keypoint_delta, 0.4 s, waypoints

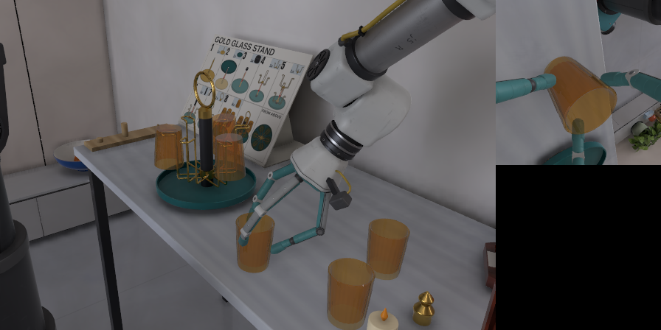R 20 424 650, -54 83 11, -81 -55 17, 59, tips 0 -35 199, 31 17 199, -33 19 199. Base. Camera 482, 0 41 91, 100 -1 0

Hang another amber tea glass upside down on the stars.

R469448511539502491553545489t500515497i478491494m522488494 B500500500
